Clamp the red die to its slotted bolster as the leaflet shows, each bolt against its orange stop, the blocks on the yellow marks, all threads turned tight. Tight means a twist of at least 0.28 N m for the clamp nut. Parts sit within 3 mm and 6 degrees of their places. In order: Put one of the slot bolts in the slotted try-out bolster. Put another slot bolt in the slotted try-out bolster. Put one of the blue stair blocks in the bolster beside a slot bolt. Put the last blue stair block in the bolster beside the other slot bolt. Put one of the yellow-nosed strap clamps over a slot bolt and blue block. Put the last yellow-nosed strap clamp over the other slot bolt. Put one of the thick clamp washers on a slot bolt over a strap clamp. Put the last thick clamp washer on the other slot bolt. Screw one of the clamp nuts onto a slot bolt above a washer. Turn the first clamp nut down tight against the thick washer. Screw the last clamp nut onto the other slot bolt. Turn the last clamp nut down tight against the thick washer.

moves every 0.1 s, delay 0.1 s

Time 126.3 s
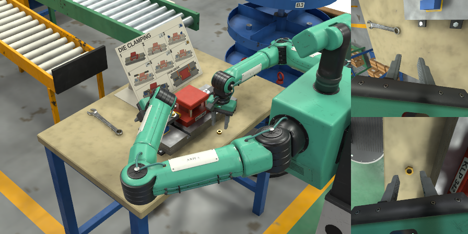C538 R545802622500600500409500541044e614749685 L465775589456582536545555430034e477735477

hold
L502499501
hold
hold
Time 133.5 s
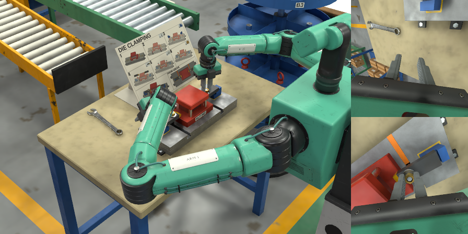C538 R532786662500600501596500527018e621742689 L465775590456582536545555430034e477735478

R501501500500553500500
R501501500500552500500
R501501499500547500500
R501501499500539500500
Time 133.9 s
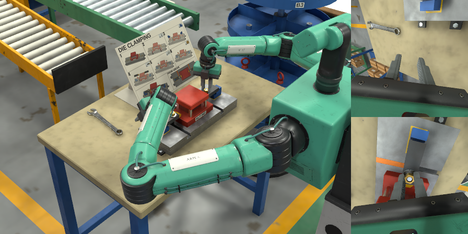C538 R532786662501600501585500447018e620745688 L465775590456582536545555430034e477735478

R501501500500522500500
R501501500500508500500
hold
hold
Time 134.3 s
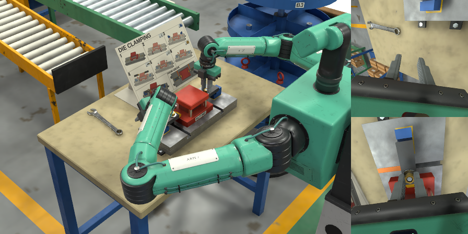C538 R532786662501600501577500436018e620746688 L465775590456582536545555430034e477735478

R501501499500500500511
hold
hold
hold
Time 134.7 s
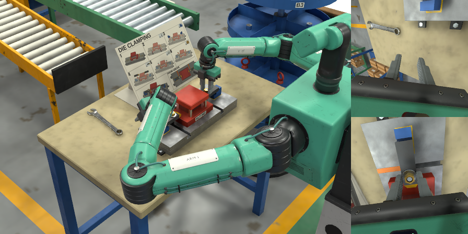C538 R532787662501600501577500436029e620746688 L465775590456582536545555430034e477735478

R502498500500496500500
R501499500500477500500
R501499500500457500500
R501499500500447500500
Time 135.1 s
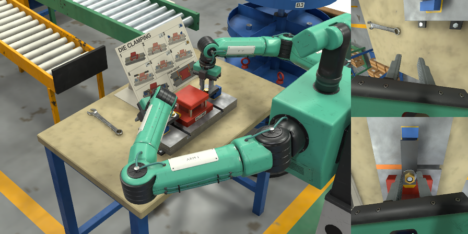C538 R532786662501600501594499466029e620745688 L465775590456582536545555430034e477735478

R501499500499446500500
R501499499499446500500
R502499500500446501500
R502499500500445501500
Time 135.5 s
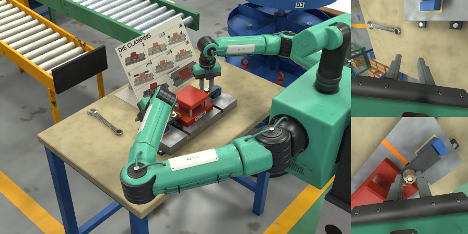C538 R532786662501600501589499546029e621742689 L465775590456582536545555430034e477735478

R501499500500446500500
R501499499500446500500
R501499499500446500500
R502499500500445500500
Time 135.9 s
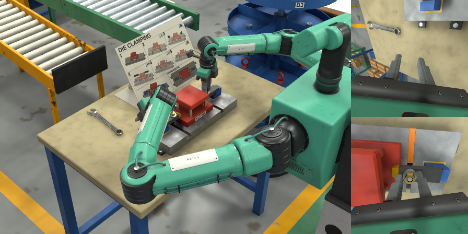C538 R532786662501600501527499596029e621740689 L465775590456582536545555430034e477735478

R501499500500446500500
R501499500500446500500
R501499500499446500500
R502499500499446500500
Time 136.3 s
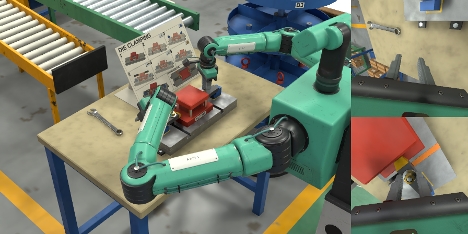C538 R532786662501600501448500585029e621739689 L465775590456582536545555430034e477735478

R501499500500445501500
R501499499500446501500
R502499499500446500500
R501499500500446500500
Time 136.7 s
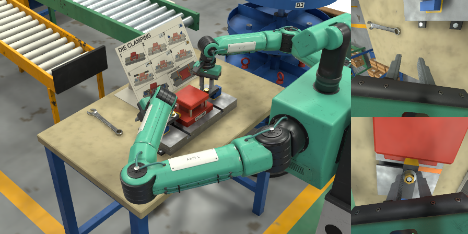C538 R532786662501600501402501519029e621737690 L465775590456582536545555430034e477735478

R501499500500446500500
R501499499500446500500e498494500
R501499499500446500500
R502498500500446500500
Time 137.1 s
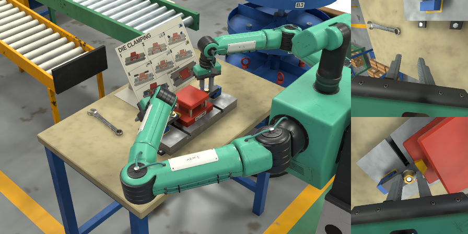C538 R532786662501600501426501433029e621735690 L465775590456582536545555430034e477735478

R502498500500446500500
R501499500500452500500
R501500500500461500500
R501500500500478500500
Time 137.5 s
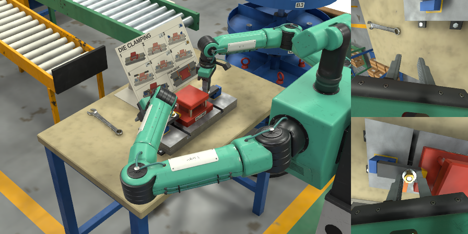C538 R532786662501600501478501403029e621734690 L465775590456582536545555430034e477735478

R501499500500493500500
hold
R502499499500500500471
hold
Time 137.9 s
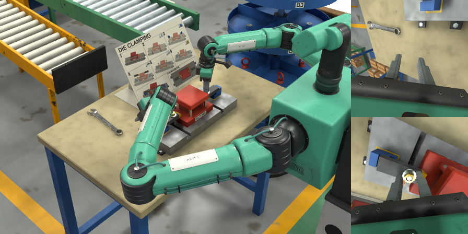C538 R532786662501600501484501401019e621734690 L465775590456582536545555430034e477735478

hold
hold
R501499500500504500500
R501499500500523500500
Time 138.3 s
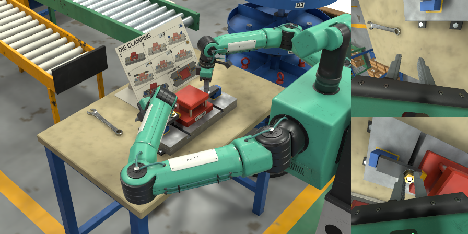C538 R532786662501600501482501402018e621734690 L465775590456582536545555430034e477735478

R501499500500544500500
R501500500500553500500
R501500500500554500500
R501500500500554500500
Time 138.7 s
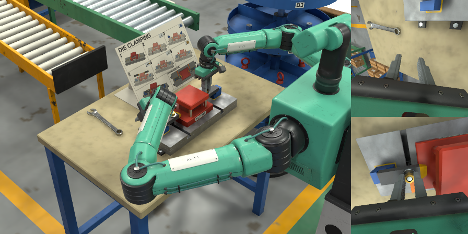C538 R532786662501600500421501439018e621735690 L465775590456582536545555430034e477735478

R501500500500554500500
R501500499500554500500
R501500499500554500500
R502500499500554500500
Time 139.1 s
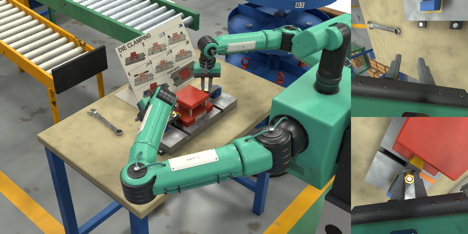C538 R532786662501600501404501527018e621737690 L465775590456582536545555430034e477735478

R502500499500555500500
R501500500500554500500
R501499500500554500500
R501499500500554500500
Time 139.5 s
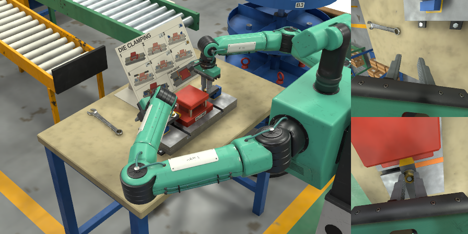C538 R532786662501600501454500589018e621738690 L465775590456582536545555430034e477735478

R501500499500555500500e498502499
R501500499500554500500
R501499499500554501500
R501499500500554501500
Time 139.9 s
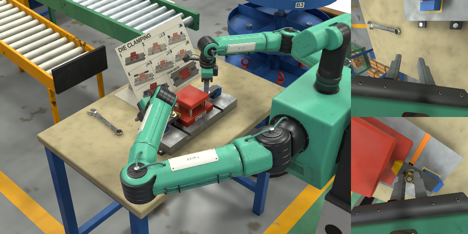C538 R532786662501600501524499597018e621739689 L465775590456582536545555430034e477735478

R501499500500554500500
R501499500500554500500
R501500500500554501500
R501500500500554501500
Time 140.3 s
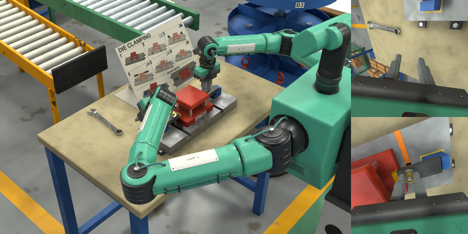C538 R532786662501600501592499539018e621742689 L465775590456582536545555430034e477735478

R501500500500555500500
R501499500500554500500
R501499500500553500500
R501500500500548501500
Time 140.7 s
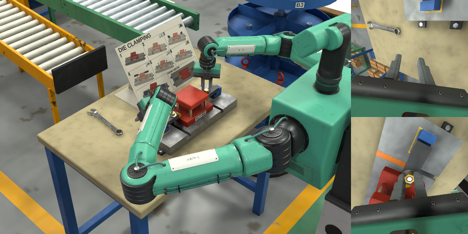C538 R532786662501600500595499469018e620744688 L465775590456582536545555430034e477735478

R501499500501539501500
R501499500501522500500
R501499500500507500500
hold
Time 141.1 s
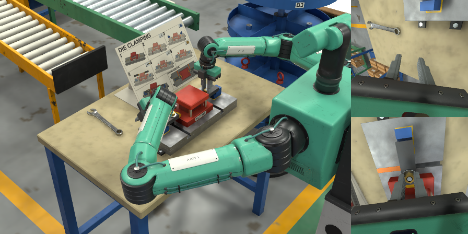C538 R532786662501600500577499437018e620745688 L465775590456582536545555430034e477735478

R501499500
R501499500500500501511
hold
hold
